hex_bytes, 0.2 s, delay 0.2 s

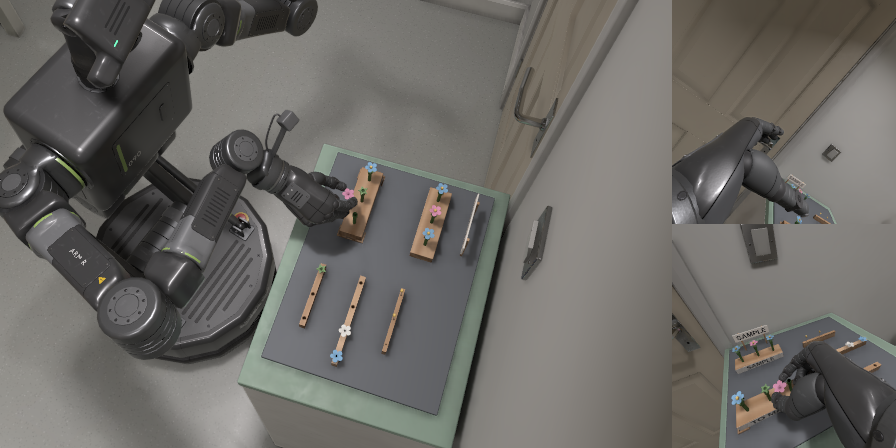R 32 1137 558, 59 71 38, 55 -1 -83, 10, tips 15 28 124, 15 62 126, 7 44 72, -10 40 64, -21 39 58. L 30 949 911, 21 9 -97, -96 21 -18, 96, tips 15 12 123, 21 -106 124, 4 -106 125, -13 -107 122, -28 -104 102. Base. Camera 1240, 1 92 40, 100 -1 0

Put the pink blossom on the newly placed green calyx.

85780185F7C08517ECF16800800800800800800800800800800800800800800800800800800800800800000800800800800800800800800800800800800800800800800800800
